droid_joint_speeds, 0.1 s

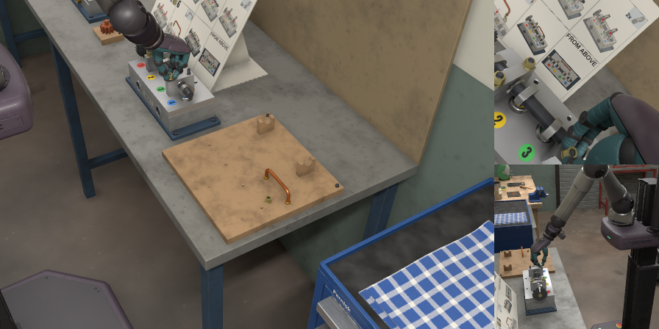R joints -41 51 -45 122 -51 -38 62, 502 53 121, 0 0 -100, 97 23 0, 4, tips 14 35 125, 24 54 125, 6 55 125, -10 43 56, -22 42 51. Torso joints 852. Base. Camera -13 -1066 971, 41 60 -69, 84 -53 3

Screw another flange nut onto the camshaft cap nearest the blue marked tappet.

[-0.49, 0.07, 0.07, -0.32, 1.24, 1.75, 0.90, 1.00, 0.000, 0.000, 0.000, 0.000, 0.000, 0.000, 0.000, 0.000, 0.000, 0.000, 0.000, 0.000, 0.000, 0.000, 0.000, 0.000, 0.000, 0.000, 0.00]
